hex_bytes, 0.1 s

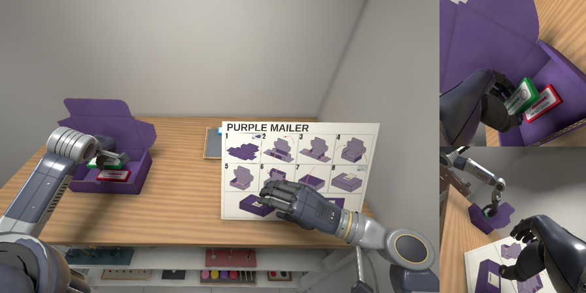R 128 432 234, -56 66 50, -68 -71 17, 60, tips 15 10 124, 21 85 126, 4 85 125, -12 86 121, -27 87 109. L -384 486 432, -37 93 5, -5 4 -100, 40, tips 14 -22 124, 21 -76 125, 4 -76 125, -12 -71 122, -27 -73 109. Base. Head 12 44. Camera 575, 0 69 72, 100 0 0

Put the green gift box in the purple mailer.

80080080080080080060380080080080080080080080080080080080080080080083A804893800800800BD9800800800800800800800800800800800800800800800800800800800800
